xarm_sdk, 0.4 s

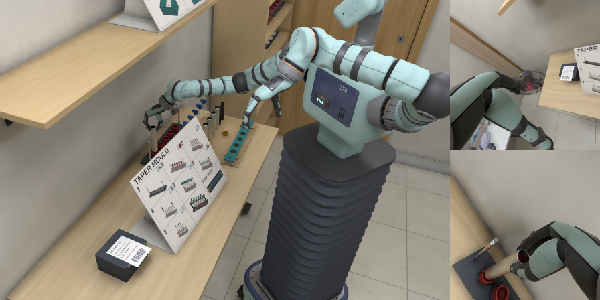R 496 -511 155, 5 3 -100, 83 -56 3, 18, tips 13 23 104, 18 54 105, 3 53 105. L 439 113 551, 0 0 -100, -100 0 0, 81, tips 13 10 103, 18 -89 104, 3 -90 105. Base. Camera 949 743 1067, -43 -67 -61, -86 51 5
right.set_servo_cartesian([496.0, -511.0, 154.8, 178.4, -3.2, 56.3])
right.set_gripper_position(185)
right.move_thumb(12.8, 23.4, 104.3)
right.move_index(18.4, 53.7, 105.4)
right.move_middle(2.8, 53.3, 105.0)
left.set_servo_cartesian([439.5, 113.2, 551.4, 179.8, 0.2, -89.9])
left.set_gripper_position(850)
left.move_thumb(12.7, 10.3, 103.3)
left.move_index(17.8, -89.0, 104.3)
left.move_middle(3.4, -89.5, 105.2)
base.move(0.0, 0.0, 0.0)

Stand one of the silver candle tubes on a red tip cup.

right.set_servo_cartesian([495.5, -510.5, 147.7, 178.7, -2.8, 56.4])
right.set_gripper_position(31)
right.move_thumb(14.7, 39.3, 99.3)
right.move_index(17.4, 42.4, 101.7)
right.move_middle(3.6, 48.3, 103.3)
left.set_servo_cartesian([439.7, 113.0, 551.3, 179.8, 0.2, -89.9])
